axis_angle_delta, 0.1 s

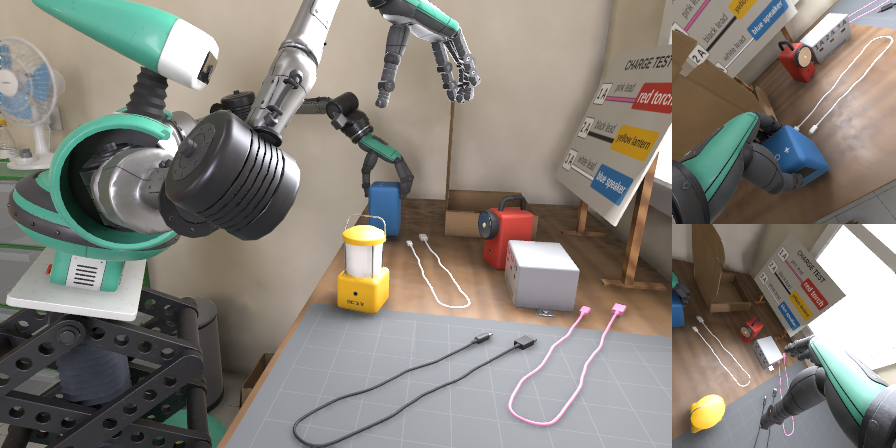R 502 -323 336, 5 5 -100, 100 6 6, 96, tips 15 -12 123, 21 106 124, 4 106 125, -13 107 122, -28 104 102. L 620 46 110, 1 0 -100, -83 56 -1, 64, tips 17 -8 125, 21 -88 125, 4 -88 125, -13 -87 122, -28 -86 109. Base. Camera 183 -909 351, 30 91 -29, 95 -32 -1

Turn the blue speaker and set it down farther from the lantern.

right position: -0.1 0.0 0.0; thumb: 0.0 0.0 0.0
left position: -0.1 0.0 0.7; rotation: -0.08 -0.97 0.22 0.1; gripper: 5.0; thumb: -0.1 -3.4 -0.6; index: 0.0 1.8 -0.1; middle: 0.0 0.9 -0.1; ring: 0.0 0.5 0.0; little: 0.0 0.2 0.0
base: 0.0 0.0 0.0
